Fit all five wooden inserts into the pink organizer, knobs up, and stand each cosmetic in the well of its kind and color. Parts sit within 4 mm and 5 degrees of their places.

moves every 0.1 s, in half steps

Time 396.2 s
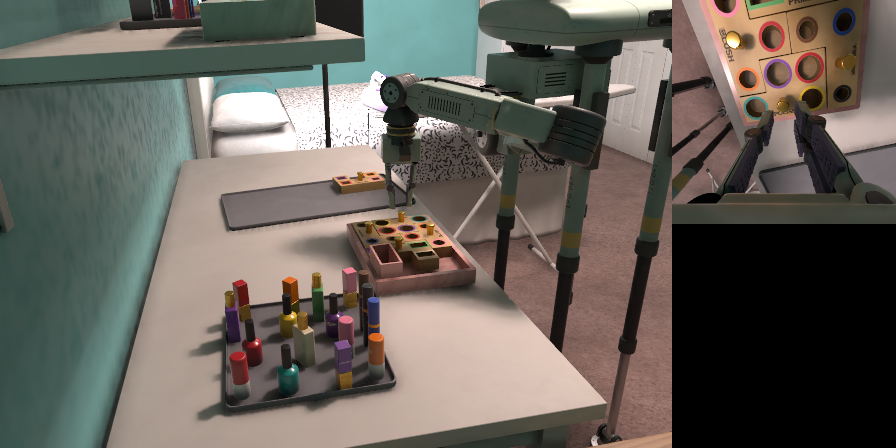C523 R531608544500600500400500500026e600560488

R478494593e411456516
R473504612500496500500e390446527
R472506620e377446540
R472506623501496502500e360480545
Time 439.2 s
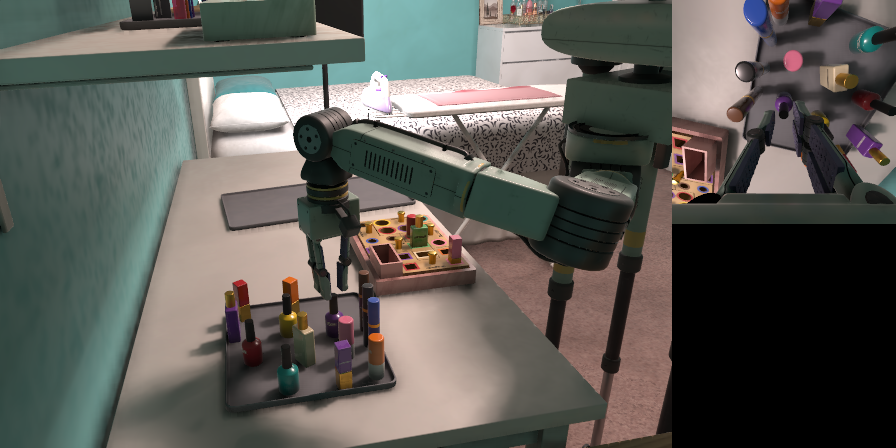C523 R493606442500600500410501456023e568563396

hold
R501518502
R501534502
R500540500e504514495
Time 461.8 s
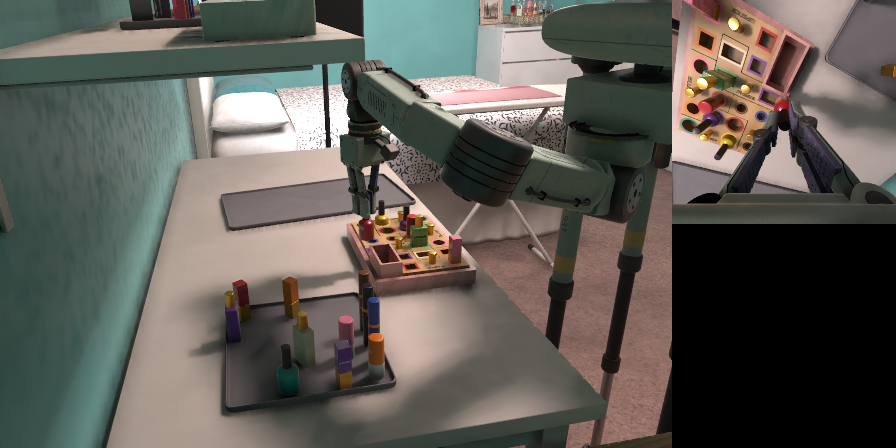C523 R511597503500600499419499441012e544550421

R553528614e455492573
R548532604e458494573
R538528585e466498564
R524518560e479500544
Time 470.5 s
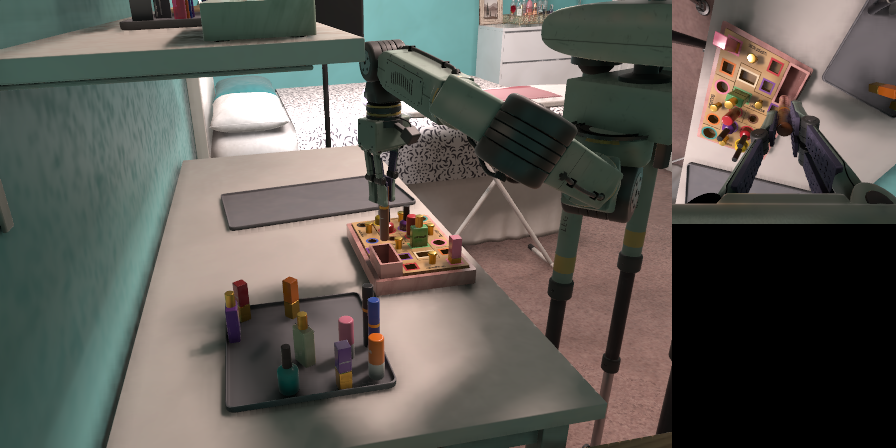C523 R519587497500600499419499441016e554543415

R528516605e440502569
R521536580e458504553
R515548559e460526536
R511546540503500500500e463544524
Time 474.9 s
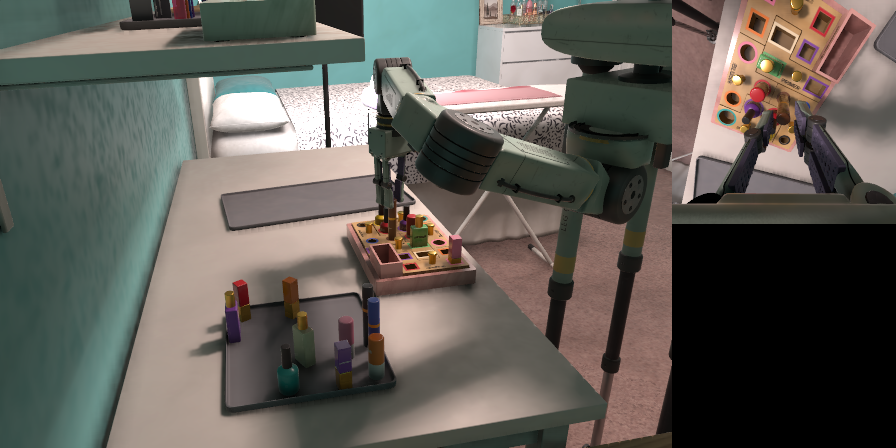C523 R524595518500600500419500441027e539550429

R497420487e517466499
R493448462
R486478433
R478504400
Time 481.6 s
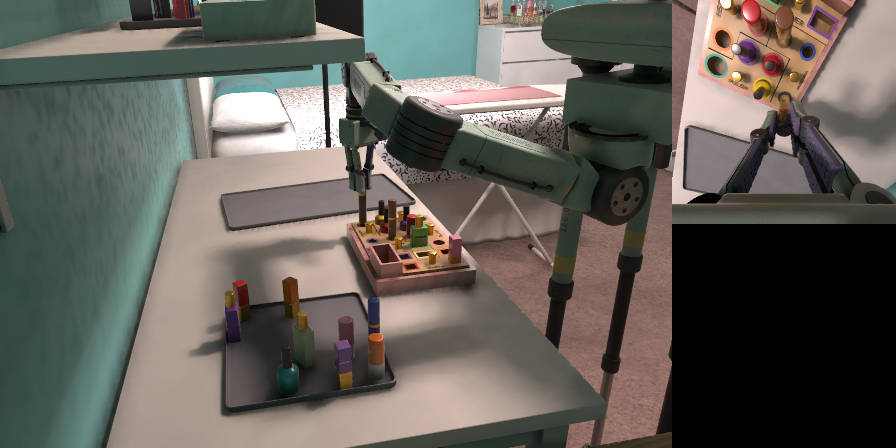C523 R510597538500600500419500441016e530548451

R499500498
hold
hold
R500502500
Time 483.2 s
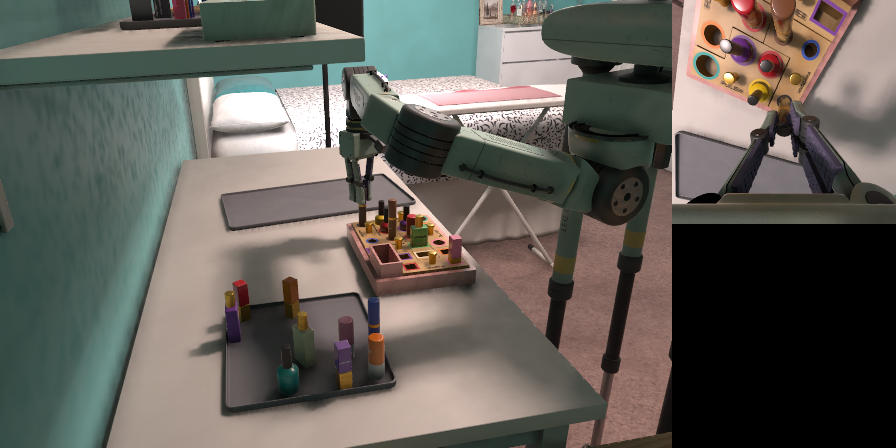C523 R509604538500600500419500441016e529551450

hold
hold
R500500500500500500517
hold
hold
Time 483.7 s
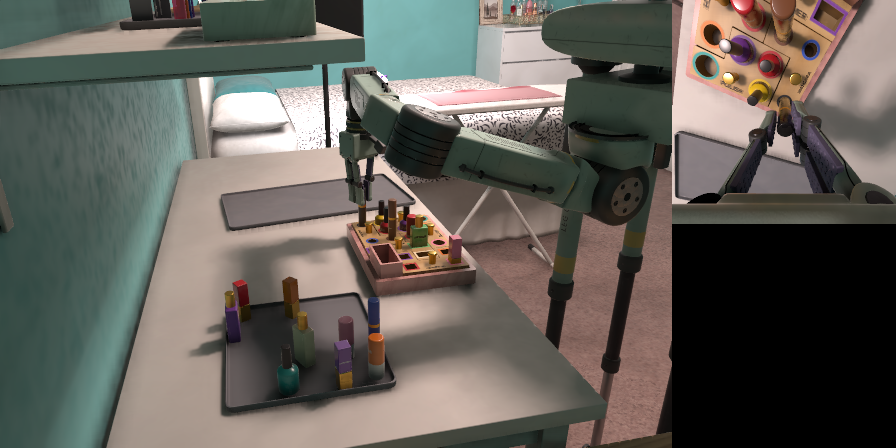C523 R509604538500600500419500441022e529551450

hold
hold
hold
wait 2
R500472500
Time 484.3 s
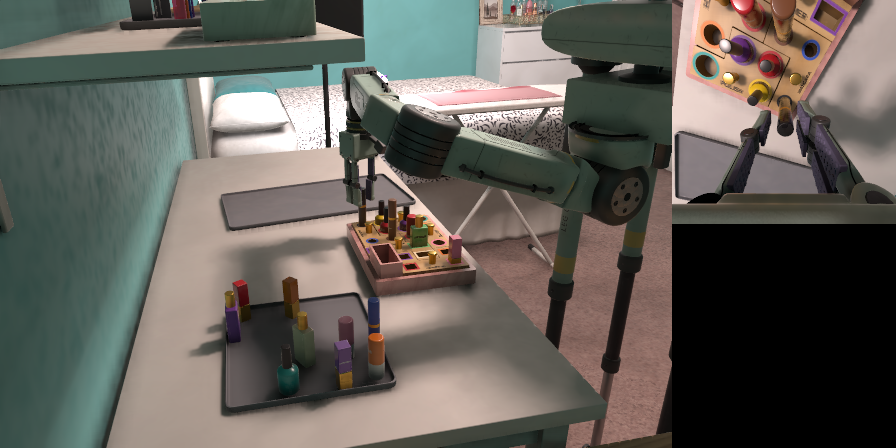C523 R509604538500600500419500441033e529551450

R500446497e510472503
R499436488e513468497
R498448474e515476483
R493472445500496500500e519490452
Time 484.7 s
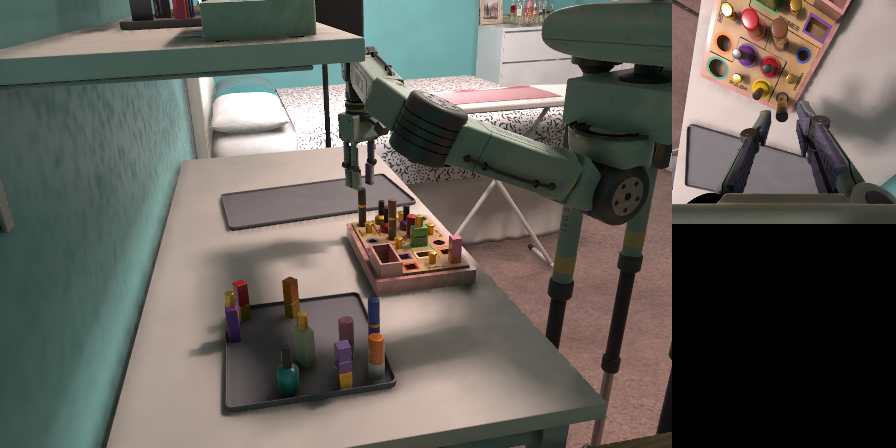C523 R509593536500600500419500441033e532546449

R490496412500490500500e525504425
R487512389500486500500e534514403
R487518379499484498500e543516398
R486518374499482498500e551518400
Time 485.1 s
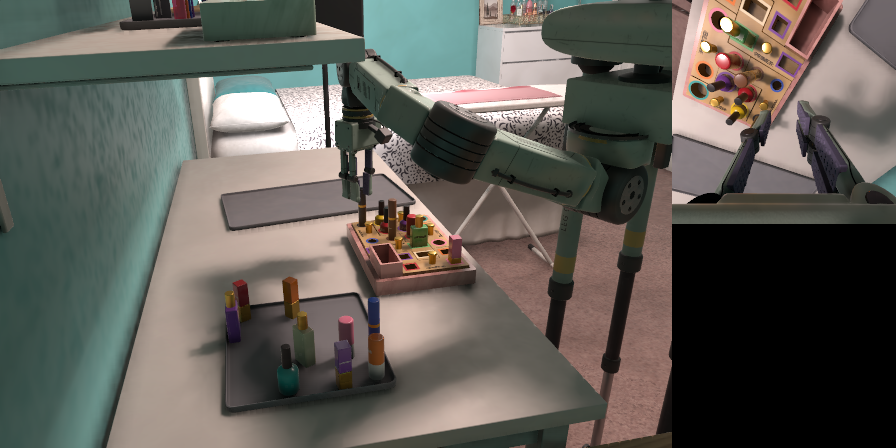C523 R507594514499600500425500434033e539548431

R486518374499482498500e556520406
R485520370500480500500e561522409
R485520370500480500500e565520417
R486518374499480498500e565520427
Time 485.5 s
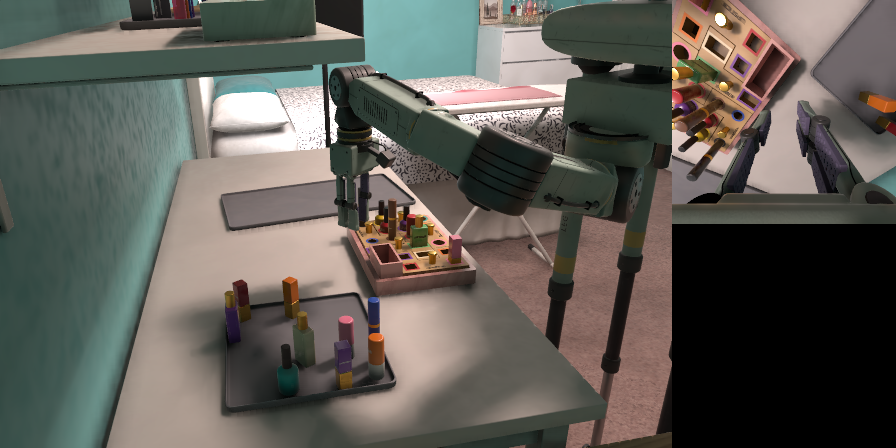C523 R504598487499600501435500424033e552552412

R485518373499478498500e565522434
R485520370499478498500e566520441
R485520370497480500500e565520447
R486518371497480500500e561520455
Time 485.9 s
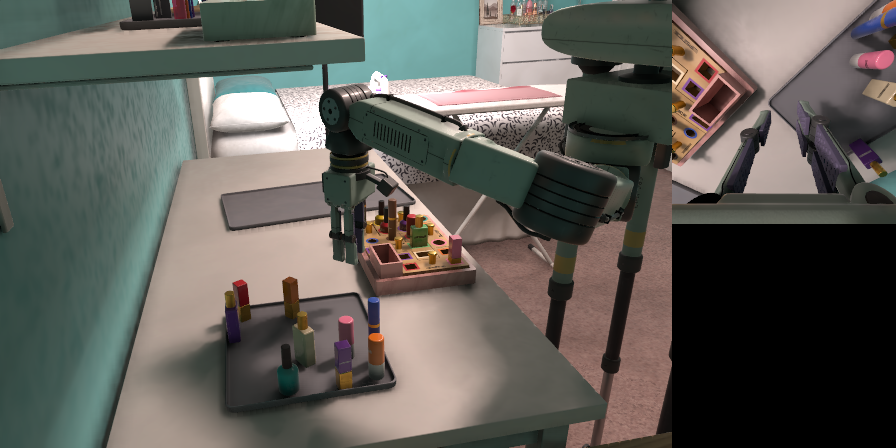C523 R501602460500600501447501415033e566557399

R486518377498482501500e555522463
R484520375498484501500e551520468
R486520384500486500500e546514474
R491516411e531512484
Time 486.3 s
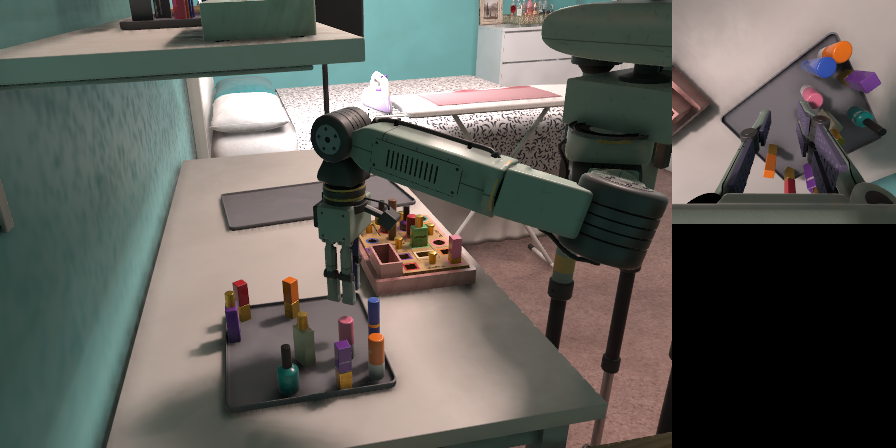C523 R499606435500600501458501409033e577561392

R493512439498496501500
R497508470
hold
R499500498
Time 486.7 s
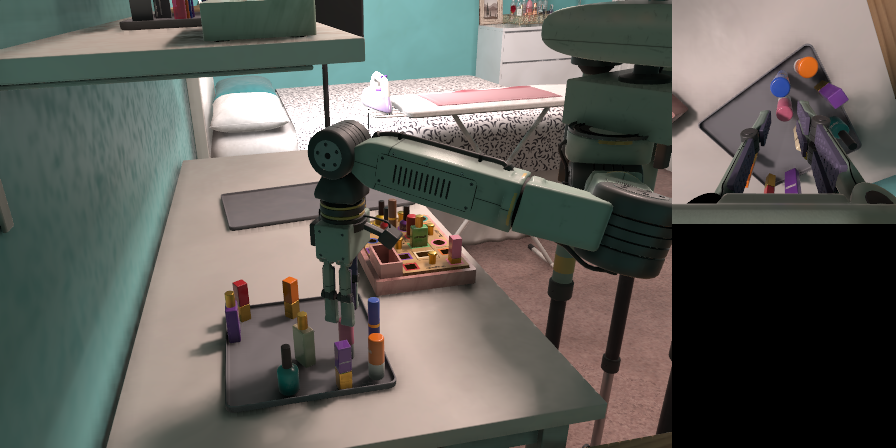C523 R498607426500600501459500409033e580563390

hold
R500504500
R500518503
R498534501
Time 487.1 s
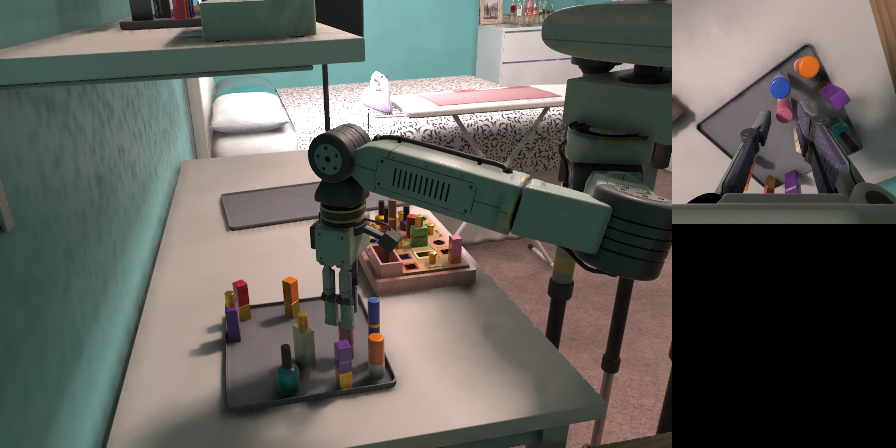C523 R498610426500600500459500409033e580564390

R497538500
R500530500
R500518500
hold
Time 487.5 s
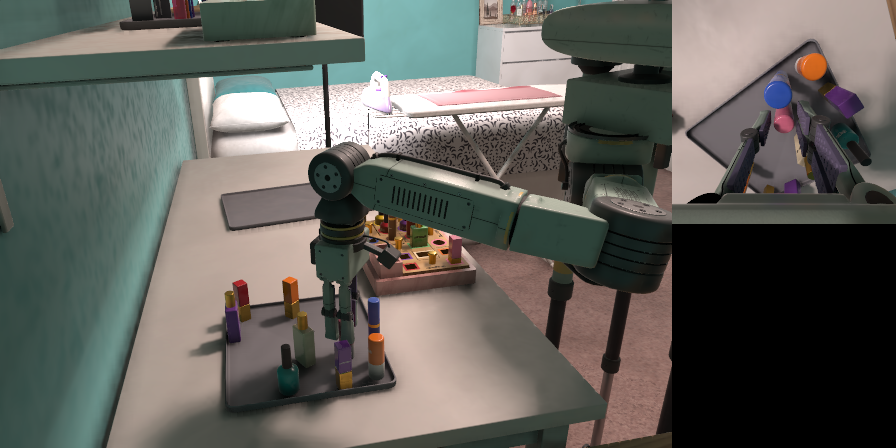C523 R498615426500600500459500409033e580567390

hold
hold
R501500502500500500481
hold
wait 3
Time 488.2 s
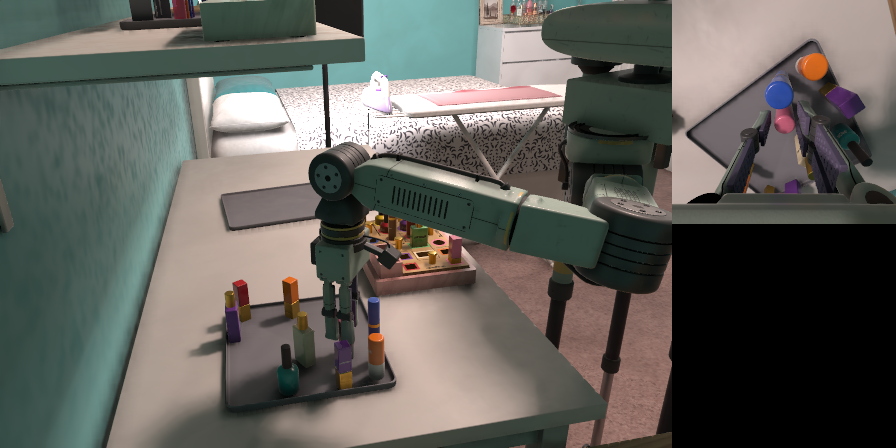C523 R498615426500600500459500409033e580567390

hold
hold
hold
hold
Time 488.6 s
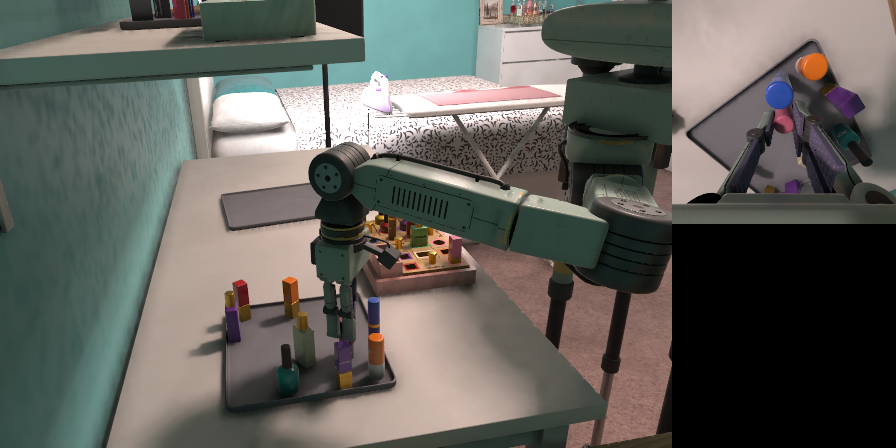C523 R498615426500600500459500409022e580567390

hold
hold
hold
R500500500500500500490
hold
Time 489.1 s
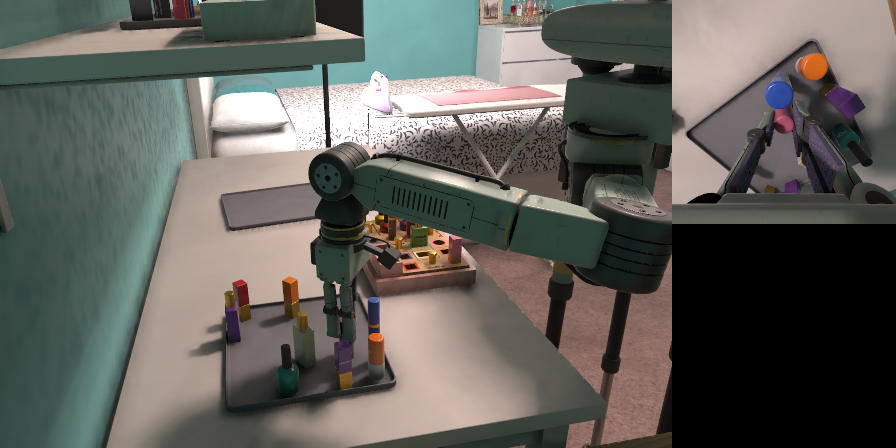C523 R498615426500600500459500409022e580567390

hold
hold
hold
R501474502e496478505
R505448506
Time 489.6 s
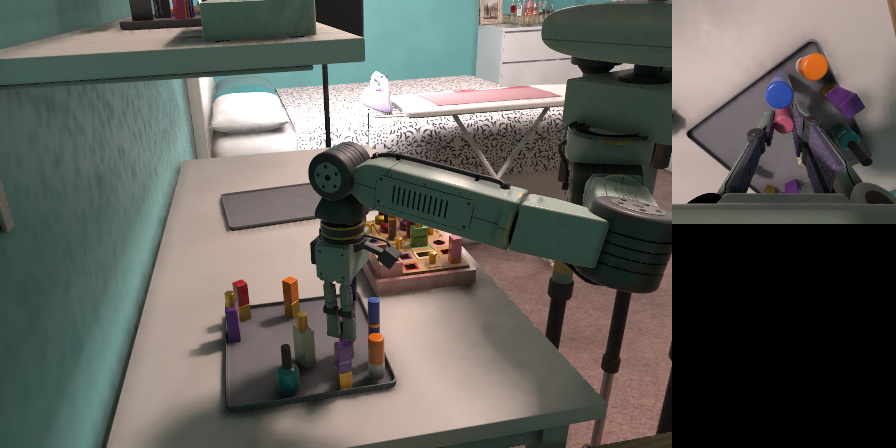C523 R498614427500600500459500409022e580566390

R517428525499498498500
R531432547499494498500
R546450568500490500500e506462508
R557470583500486500500e509468505
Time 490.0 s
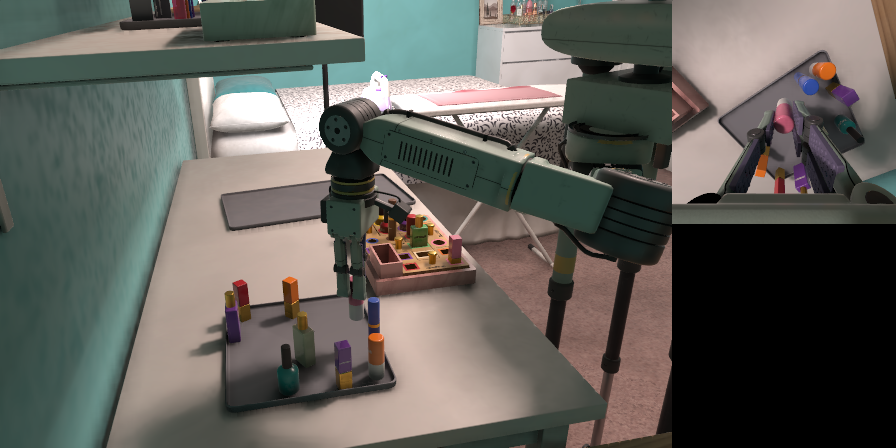C523 R504600435500600499463499407022e581558391

R567484593502484499500e505474506
R573492598502480499500e503474508
R574496599502478499500e500470510
R574496599502478499500e494466515
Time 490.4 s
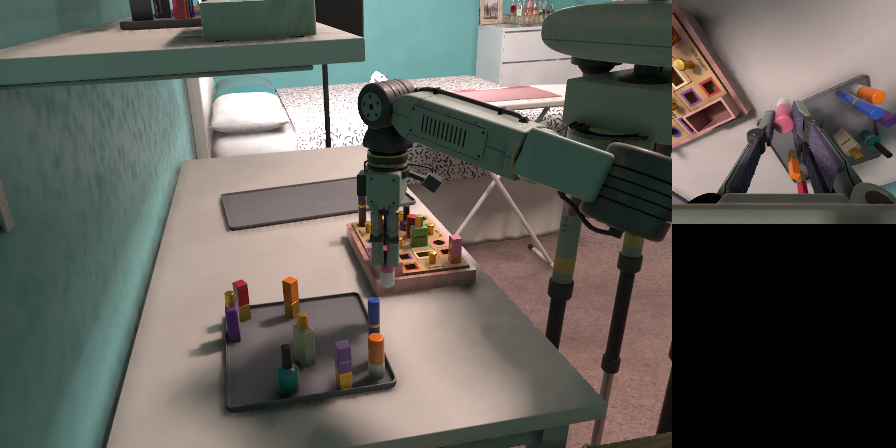C523 R518598455499600499476499403022e582552393

R573496600503478498500e486462521
R573496603503476498500e467478523
R569494606502476499500e449486529
R568496607502476499500e433494537
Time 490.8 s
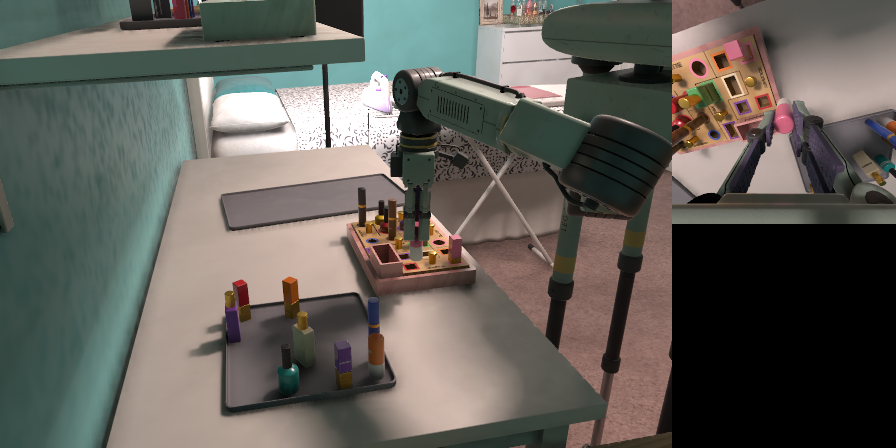C523 R533597477500600499493499400022e575546398

R559502606502478499500e424494546
R556508608503480498500e410504560
R548524604502484499500e400518567
R541538595502488499500e406522571
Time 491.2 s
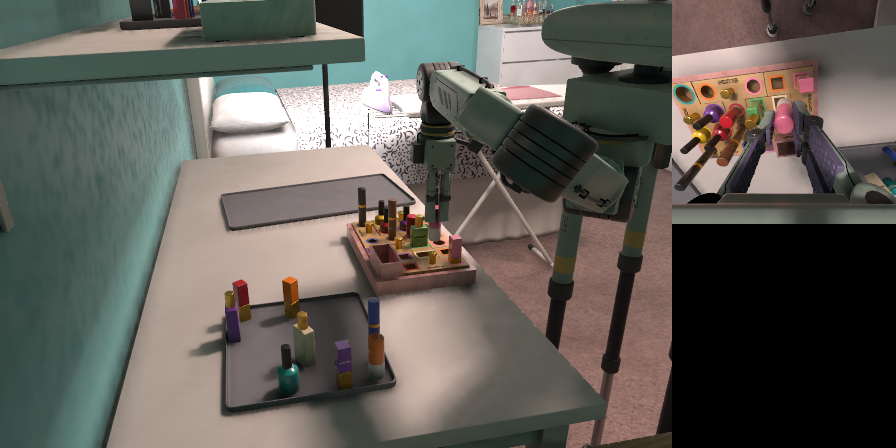C523 R544599499500600499507499400022e557546410

R528540575503492500500e431514564
R516528553503494500500e452516545
R508514527e473516524
R503506510
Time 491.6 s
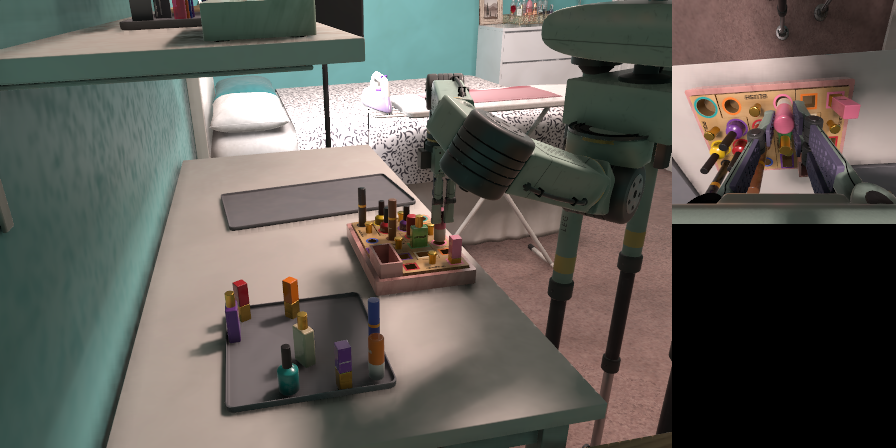C523 R548605510500600499511499401021e546549421

hold
hold
hold
R500502500501500502500
R500504500502500503500
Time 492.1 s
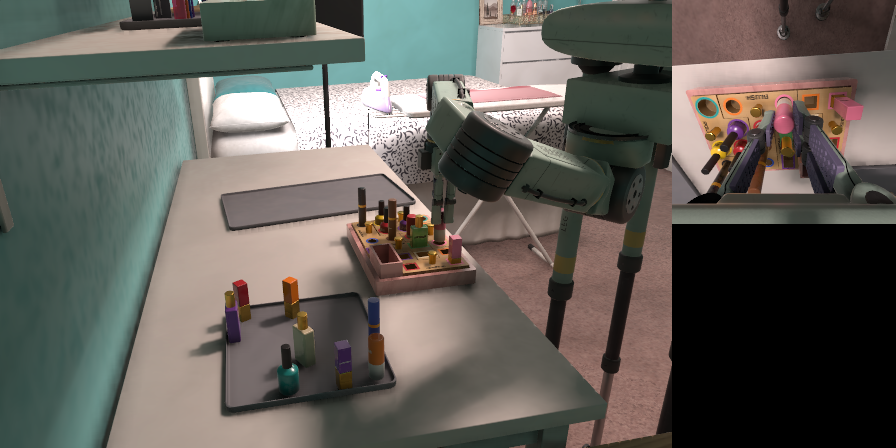C523 R549605511499600500511501401022e546549420

R500508500
R500510500
R500512500
R500512500
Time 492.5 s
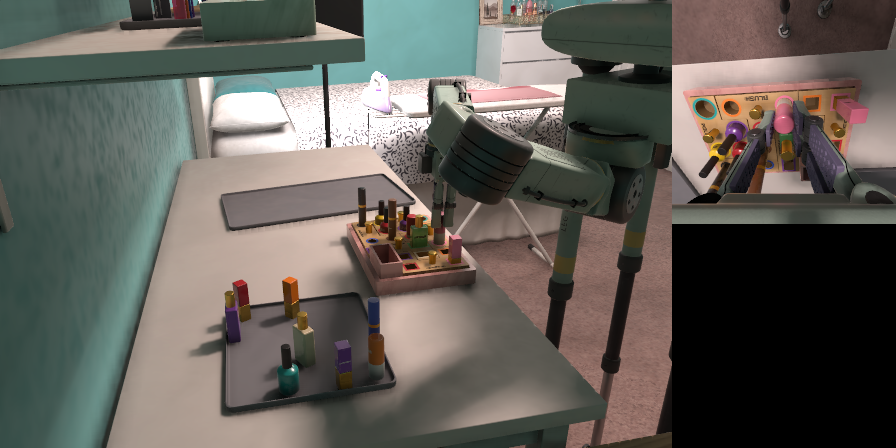C523 R548608511499600501511501401022e546550420

R500512500
R500512500
R500510500
R500510500
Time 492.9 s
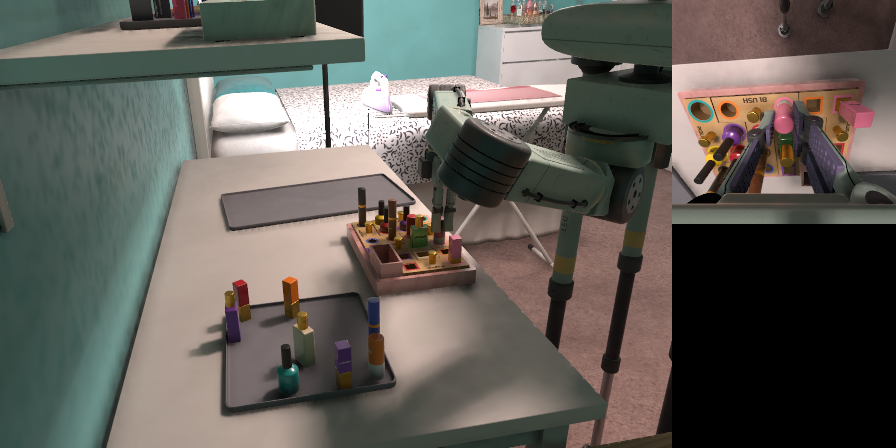C523 R548610511499600501511501401022e545551420

R500512500
R500512500
R500508500
R500504500
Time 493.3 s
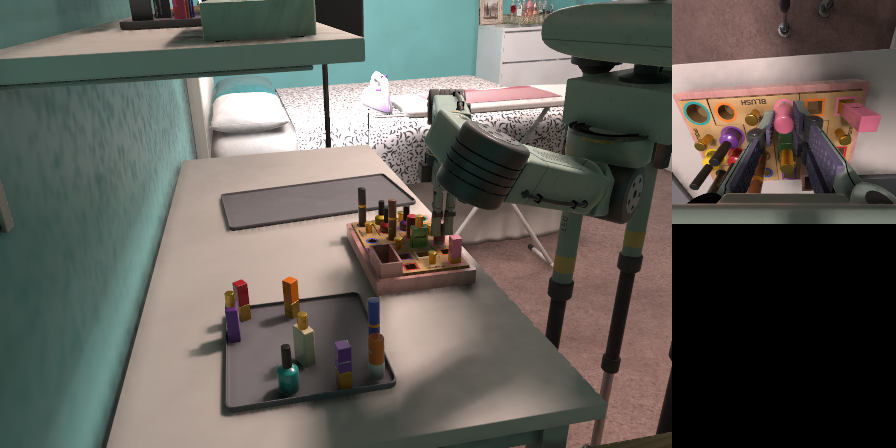C523 R548612511499600501511501401021e545552420

hold
hold
R500500500
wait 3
R500500500500500500510
R500500500500500500509
hold
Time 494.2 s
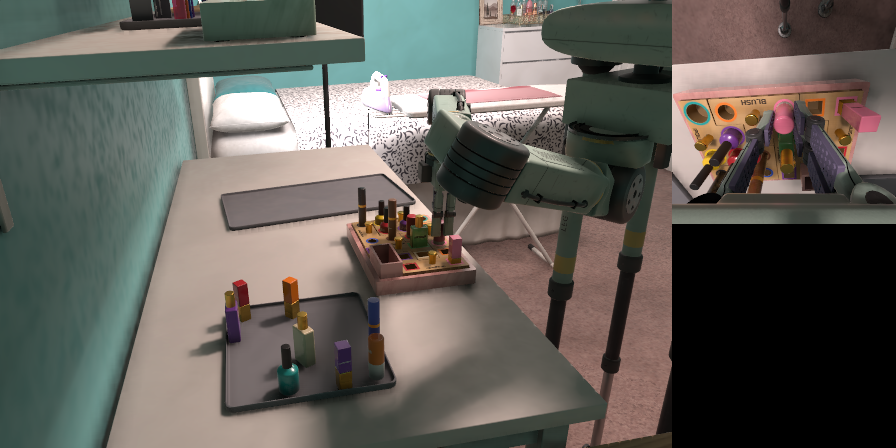C523 R549612511499600501511501401028e545552420

hold
hold
hold
R500474500499500498500
R499448498498500497500
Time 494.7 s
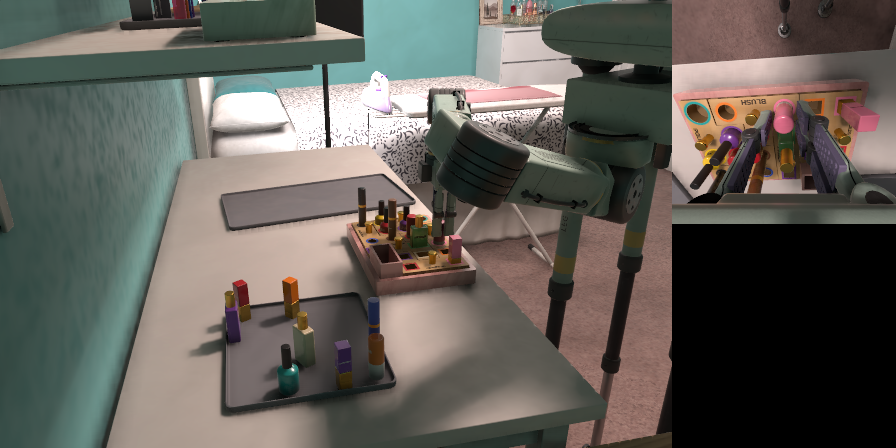C523 R548610511499600501511501401031e545551420

R497434492
R491436482499502498500
R480456455500506500500
R468476429500510500500
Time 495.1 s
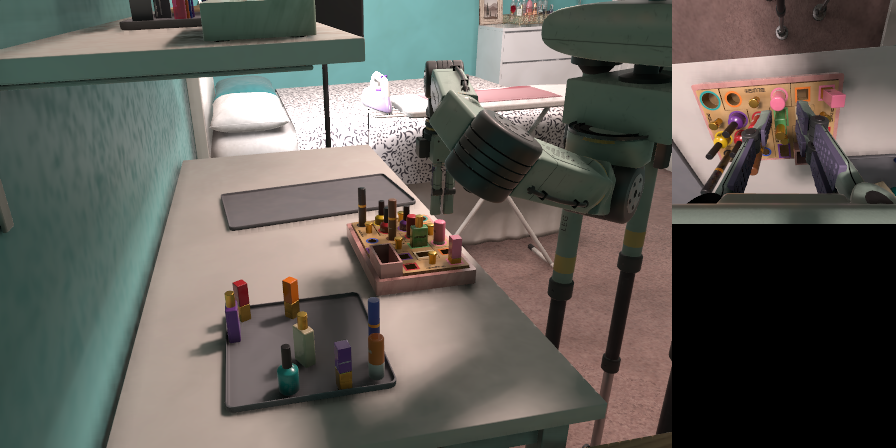C523 R547598506500600500509500400031e549549417

R455492403500514500500e555546424
R448496391499518498500e579526419
R444498382497520500500e601500422
R445498380498522501500e601494437
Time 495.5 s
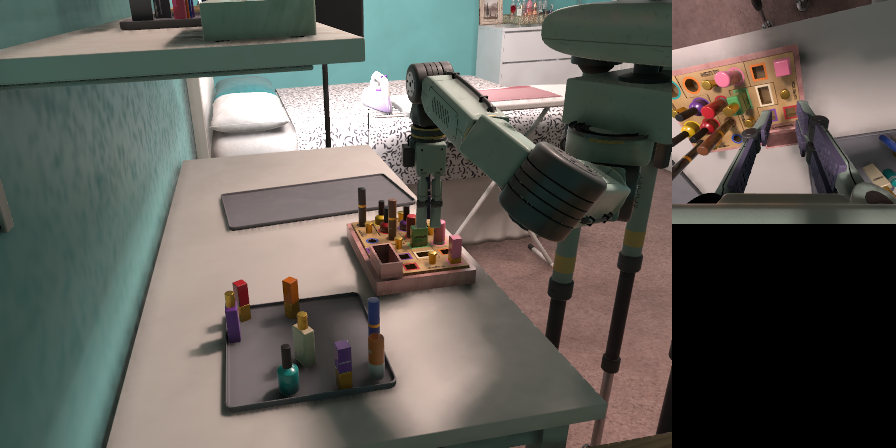C523 R537596485500600501497501400031e564555401

R445498383498524501500e590496450
R445496383498526501500e583490463
R445496383498524501500e570492473
R445496380498524501500e554506478
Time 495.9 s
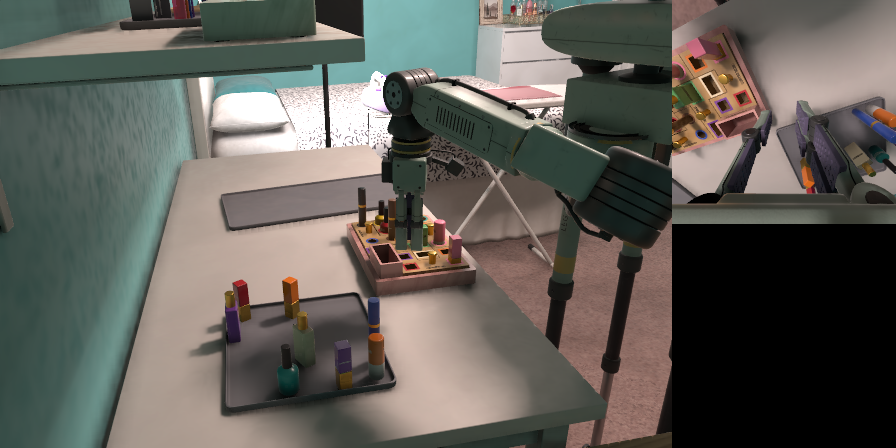C523 R526596460500600501480501402031e582554392

R445498383498524501500e547494486
R445498383498522501500e535496490
R447500386497520502500e519508492
R449506392497516500500e512504496
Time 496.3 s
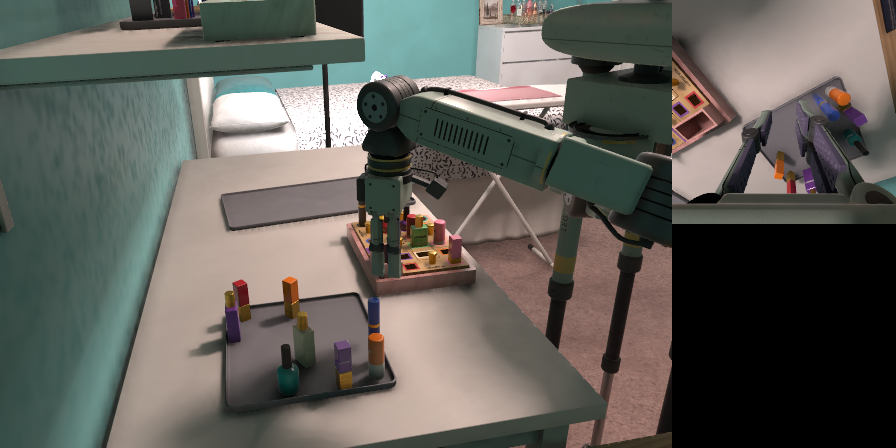C523 R515595436500600501465501406031e589556389

R459510415497510500500e511486501
R472510441497506502500e507486502
R485506471
hold
